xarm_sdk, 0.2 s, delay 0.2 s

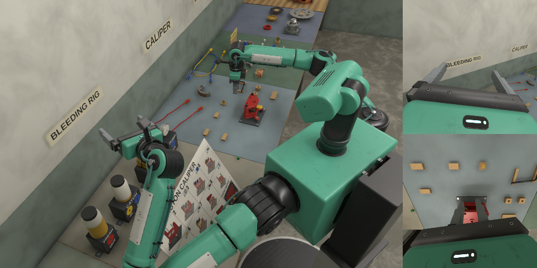R 701 -220 154, -1 0 -100, 64 -77 -1, 28. L 444 438 499, 99 9 -7, 7 -97 -22, 110. Base. Camera -224 613 1099, 59 -39 -71, -60 -80 -6
right.set_servo_cartesian([700.7, -220.3, 154.2, -179.6, 0.4, 39.7])
right.set_gripper_position(214)
left.set_servo_cartesian([444.1, 438.3, 498.9, -108.5, -76.8, -67.0])
left.set_gripper_position(850)
base.move(0.0, 0.0, 0.0)

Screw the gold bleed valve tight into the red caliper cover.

right.set_servo_cartesian([746.9, -221.7, 137.5, -179.6, -0.2, 94.4])
left.set_servo_cartesian([444.0, 438.1, 499.0, -108.0, -76.8, -67.4])
base.move(0.1, 0.1, 0.0)
